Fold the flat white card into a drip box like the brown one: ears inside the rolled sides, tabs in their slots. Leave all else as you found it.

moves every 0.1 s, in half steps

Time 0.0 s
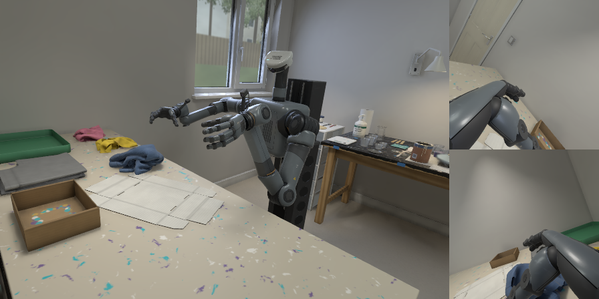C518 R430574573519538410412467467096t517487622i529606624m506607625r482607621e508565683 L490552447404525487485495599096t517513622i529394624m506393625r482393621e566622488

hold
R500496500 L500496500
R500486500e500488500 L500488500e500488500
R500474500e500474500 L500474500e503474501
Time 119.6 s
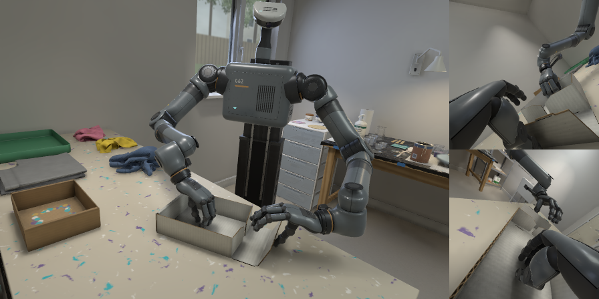C518 R490618426508600494587490451015t517532623i525563625m506563624r486563621e438567521 L537607401427569502568572509083t516506623i528406625m506406625r483406621e625571475

Rt499490503 L483534501t500495501e488508497
L474520505
L472510506t500498500
L474496505
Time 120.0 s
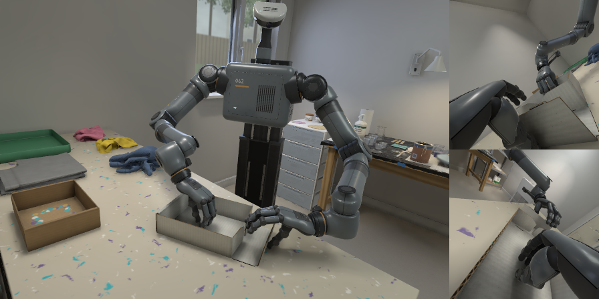C518 R490617426508600494587490452015t517531623i525563625m506563624r486563621e438567521 L533610403428569501569572509081t514503623i528406625m506406625r483406621e623572474

L477482503t503497500
R493540503t499490502 L477470503
L477466503t505492501
L474468505t506491501
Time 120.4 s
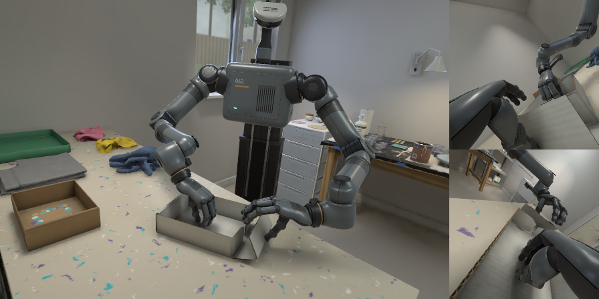C518 R490617426508600494587491451015t517532624i525563625m506563624r486563621e438567521 L530604404428569501569572509082t514505623i528406625m506406625r483406621e625570474

L470470506t506491501
L466474508t507491501e506494498
L468480507502500504500t507491501e503494497
L498498496t507492501
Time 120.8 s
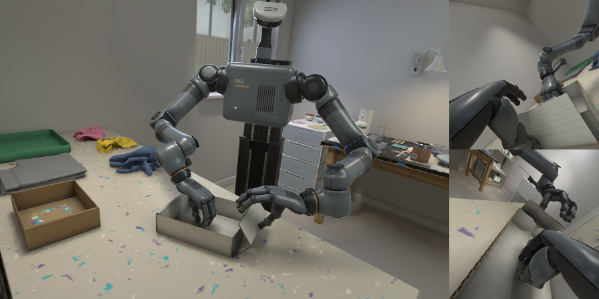C518 R490617426508600494587491451015t517532624i525563625m506563624r486563621e438567521 L527598405428569501569572508078t516501623i528406625m506406625r483406621e627568473

Rt499489502 L531520482t506493501
R495540504 L544538476t504496501
Rt498487502 L540550476t502498501
Rt498486502 L523562483t500500501
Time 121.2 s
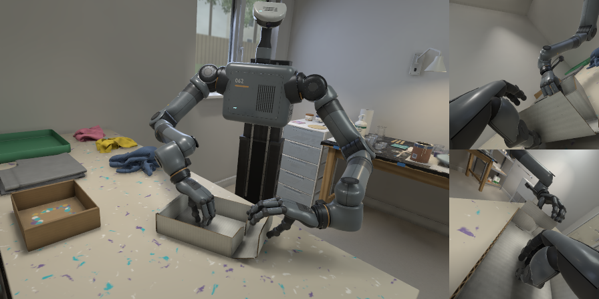C518 R490618426508600494587490451014t517533623i525563625m506563624r486563621e438567522 L535606402427568502568573509072t521495624i528406625m506406625r483406621e626570474

R497540503 L505562491t498503500
L478538505500502500500t496505499
Rt498486503 L458510514501506502500e489506496
L461490517500512504500t497504499
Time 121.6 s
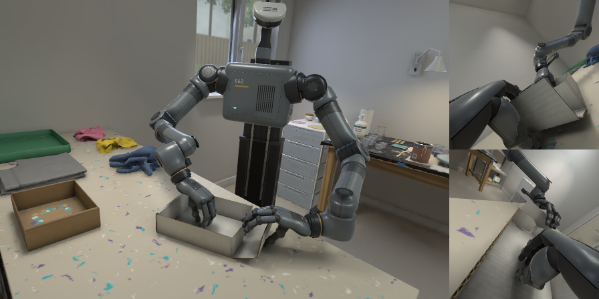C518 R490618426508600494587490451015t517532623i525563625m506563624r486563621e438567522 L530611405426567504567574507077t518499624i528406625m506406625r483406621e622573474

L474482516497516508500
R494540502t499487502 L486486508498512505500
R493540503 L491498500501506502500
hold
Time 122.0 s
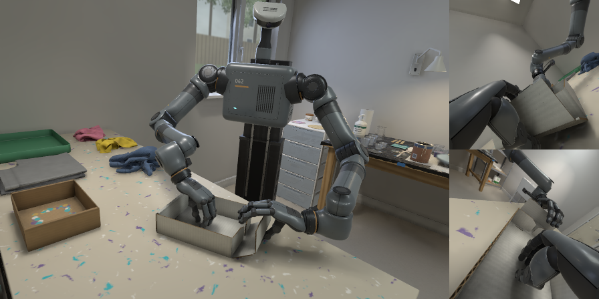C518 R491618425508600494587490451016t517531623i525563625m506563624r486563621e438567521 L528608407424564508565576501079t516502623i528406625m506406625r483406621e620573473

L496504495t501499501
L497502497501502502500
L493488505499512507500
L488476514498524512500t502497501
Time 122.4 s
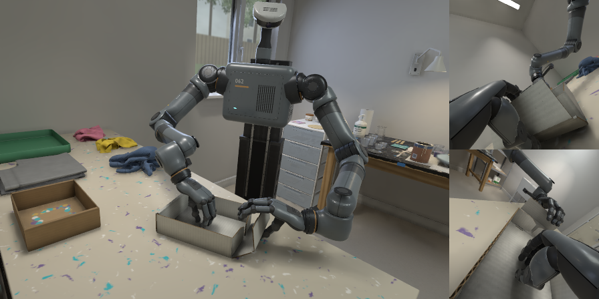C518 R490618425508600494587490451016t517531623i525563625m506563624r486563621e438567521 L528606408423563511563578498080t516502624i528406625m506406625r483406621e619573472

L486474517498530516500
L485478520498530516500
L478480520499526513500
L471482519500522511500t502499500i500502500m500503500r500503500
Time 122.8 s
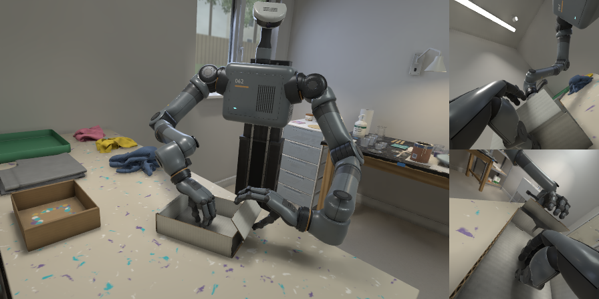C518 R490618425508600494587490451016t517531623i525563625m506563624r486563621e438567521 L525600414420553528550585483081t516504623i528406625m506406625r483406621e613573468

L477494512t502495501m500501500r501506500
L486504502502504499500t501492501i500503500m500502500
Rt498488503 L495510498501502497500t501490502i500503501m500501500r500504500
L497512497501500497500t501492501i500503500m500502500
